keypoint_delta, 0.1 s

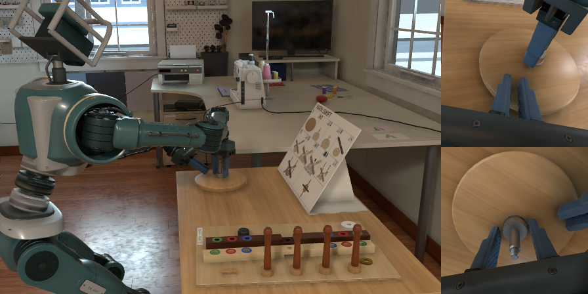R -8 582 1625, 2 100 0, -73 1 68, 41. L -67 589 1675, 82 51 -27, -30 -1 -95, 12. Base. Camera 625, 0 29 96, 100 1 0

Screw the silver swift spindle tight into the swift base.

R501500501506500508492500491 L500504500497502496500502504
